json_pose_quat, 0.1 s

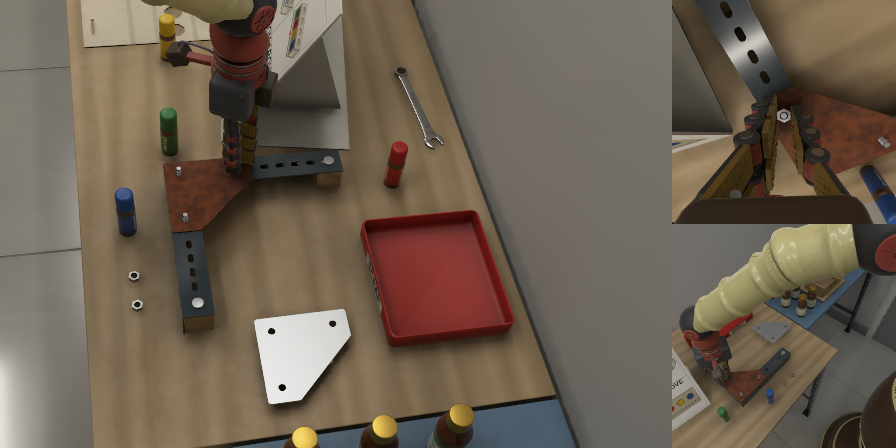R 431 548 69, 0 1 -100, -4 -100 -1, 12. Camera 634 -288 1079, -4 60 -80, 97 20 11
{"arm": {"position": [0.431, 0.548, 0.069], "rotation": [0.003, -1.000, 0.019, 0.000], "gripper": 0.012}}

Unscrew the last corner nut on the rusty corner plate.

{"arm": {"position": [0.432, 0.549, 0.069], "rotation": [0.005, -0.977, -0.211, -0.005], "gripper": 0.000}}
